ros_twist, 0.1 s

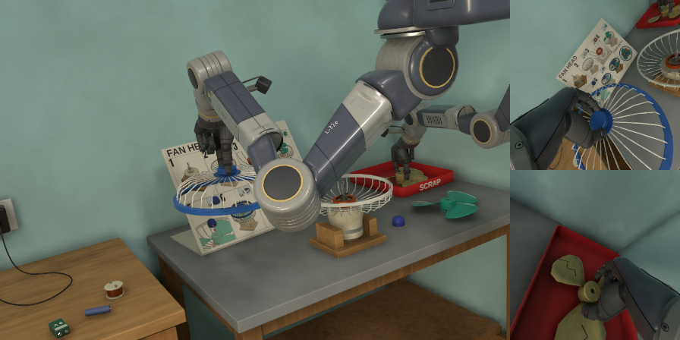R 703 -320 36, 0 -2 -100, 94 -34 1, 39, tips 15 9 124, 15 83 126, 6 43 73, -10 41 63, -22 40 57. L 443 411 271, 0 0 -100, -94 34 0, 33, tips 16 -22 124, 24 -71 126, 6 -71 125, -10 -43 56, -22 -42 51. Base. Camera -560 848 541, 86 -43 -25, -47 -87 -12

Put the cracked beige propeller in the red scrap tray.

right_twist: {linear: {x: 0.000, y: -0.010, z: 0.090}, angular: {x: 0.00, y: 0.00, z: 0.00}}
right_gripper: {position: 0.038}
right_thumb: {thumb_x: 0.000, thumb_y: 0.000, thumb_z: 0.000}
right_index: {index_x: 0.000, index_y: 0.000, index_z: 0.000}
right_middle: {middle_x: 0.000, middle_y: 0.000, middle_z: 0.000}
right_ring: {ring_x: 0.000, ring_y: -0.001, ring_z: 0.010}
right_little: {little_x: 0.000, little_y: 0.000, little_z: 0.000}
left_twist: {linear: {x: 0.000, y: 0.000, z: 0.000}, angular: {x: 0.00, y: 0.00, z: 0.00}}
left_gripper: {position: 0.019}
left_thumb: {thumb_x: 0.000, thumb_y: 0.000, thumb_z: 0.000}
left_index: {index_x: 0.000, index_y: 0.000, index_z: 0.000}
left_middle: {middle_x: 0.000, middle_y: 0.000, middle_z: 0.000}
left_ring: {ring_x: 0.000, ring_y: 0.000, ring_z: 0.000}
left_little: {little_x: 0.000, little_y: 0.000, little_z: 0.000}
cmd_vel: {linear: {x: 0.000, y: 0.000}, angular: {z: 0.00}}
